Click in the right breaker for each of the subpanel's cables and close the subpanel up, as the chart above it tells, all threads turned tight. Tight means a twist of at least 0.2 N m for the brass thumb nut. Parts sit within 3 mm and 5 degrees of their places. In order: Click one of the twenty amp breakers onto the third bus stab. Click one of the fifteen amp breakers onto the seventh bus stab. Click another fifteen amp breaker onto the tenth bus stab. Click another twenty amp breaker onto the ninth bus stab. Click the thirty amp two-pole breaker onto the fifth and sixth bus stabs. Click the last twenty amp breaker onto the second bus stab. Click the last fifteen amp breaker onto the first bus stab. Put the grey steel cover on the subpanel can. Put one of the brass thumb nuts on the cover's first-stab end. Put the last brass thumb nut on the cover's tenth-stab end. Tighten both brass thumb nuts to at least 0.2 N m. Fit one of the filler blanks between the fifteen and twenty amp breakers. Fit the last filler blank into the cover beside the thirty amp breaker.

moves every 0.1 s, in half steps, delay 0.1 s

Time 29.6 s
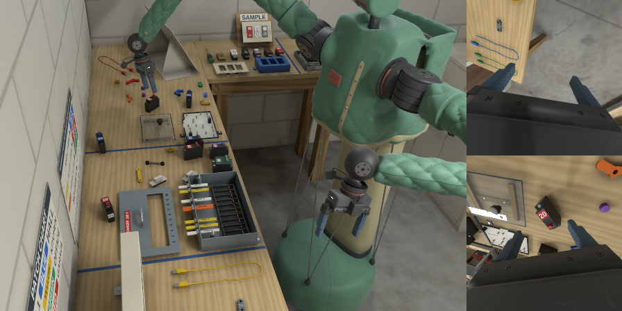C537 R420760711521597486459522589089e490611740 L582729467484596476593523527110e716676463

R502496498519560506500e487470431
R502496498517560506500e494484464
R504496501517560508500e500490484
R503498503514562509500e502494490
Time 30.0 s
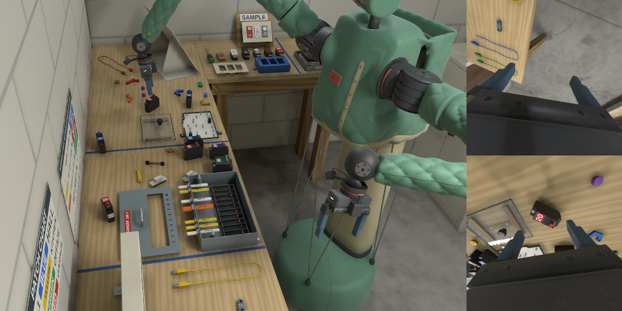C537 R420760711513599491495510599085e489606733 L582729466484596476593523527110e716676463

R504496501512562509497e499494487
R502496500510558508500e498494483
R502496500510550508500e494494480
R502498500506536508500e494498480
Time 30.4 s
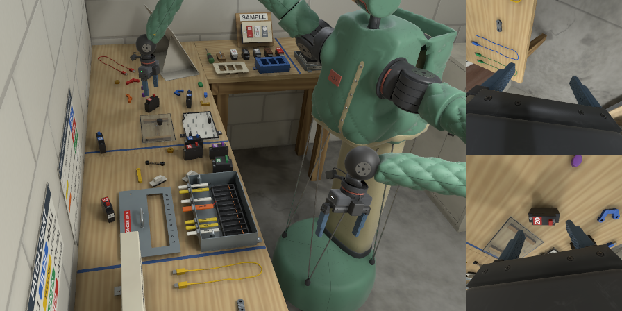C537 R420760711503600497541501591082e491602731 L582729467484596476593523527110e717676463

R502498500505524505500e494500482
R504498501502512502500
hold
hold
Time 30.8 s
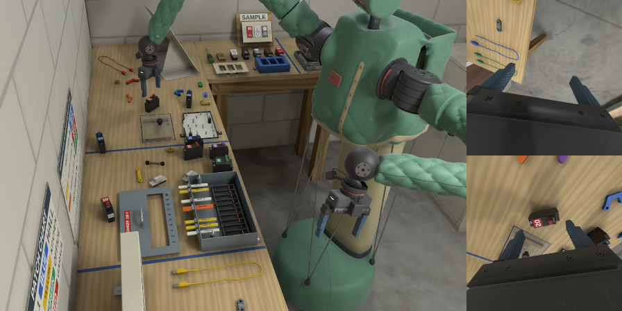C537 R420760711500600500554500584082e492601730 L582729466484596476593523527110e717676463

R502498502500500500500
hold
hold
R502494502
R503492507500498500500
